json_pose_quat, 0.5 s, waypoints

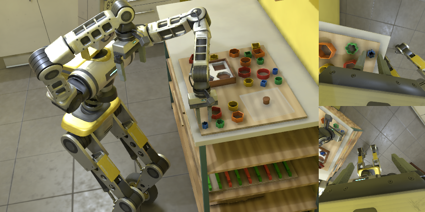R 315 -131 417, 0 0 -100, 0 -100 0, 110. L 449 94 56, 7 -9 -99, -79 -61 0, 33. Base. Camera 1130 -1105 1247, -47 63 -62, 85 52 -11
{"right": {"position": [0.315, -0.131, 0.417], "rotation": [0.001, -1.000, 0.001, 0.000], "gripper": 0.110}, "left": {"position": [0.449, 0.094, 0.056], "rotation": [0.025, 0.896, -0.441, 0.054], "gripper": 0.033}, "base": [0.000, 0.000, 0.000]}

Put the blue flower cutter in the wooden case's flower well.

{"left": {"position": [0.450, 0.095, 0.040], "rotation": [0.025, 0.896, -0.441, 0.055]}}
